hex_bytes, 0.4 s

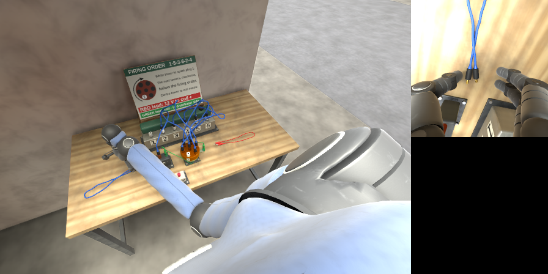R -413 842 525, -7 99 7, -62 -10 78, 70, tips 0 -48 176, 15 45 177, -15 45 176. Base. Head -38 50. Camera 900, 0 77 64, 100 0 0

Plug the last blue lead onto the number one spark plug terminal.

7267DD8228108067FF89F800800800800800800800800800800800800800800
